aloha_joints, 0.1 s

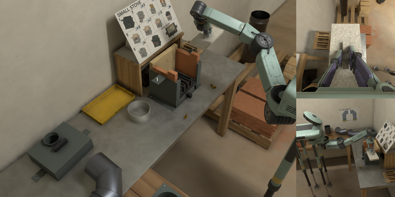R joints 52 110 -81 64 -110 111 92, 808 -316 325, 3 -55 -83, -100 -5 0, 18. Torso joints 612. Base. Camera 81 1020 1266, 48 -52 -71, -76 -65 -4
[0.903, 1.922, -1.413, 1.121, -1.928, 1.933, 1.597, 0.15, 0.612, 0.000, 0.000, 0.000]

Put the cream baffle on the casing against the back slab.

[0.783, 1.920, -1.406, 1.075, -1.958, 1.992, 1.649, 0.07, 0.614, 0.000, 0.000, 0.000]
